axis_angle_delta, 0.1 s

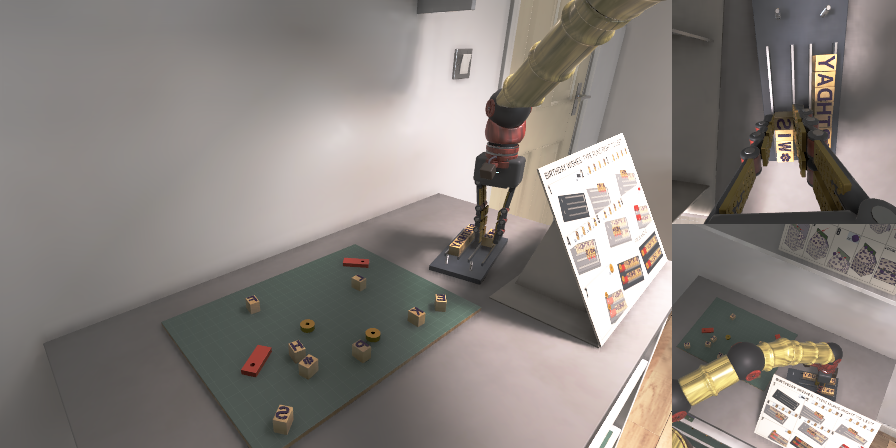R 573 -517 53, 0 0 -100, 100 9 0, 23. Base. Camera 307 345 445, 59 -70 -40, -77 -64 -1

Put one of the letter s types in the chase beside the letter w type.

position: 0.0 -0.1 -0.6; gripper: 2.0
base: 0.0 0.0 0.0
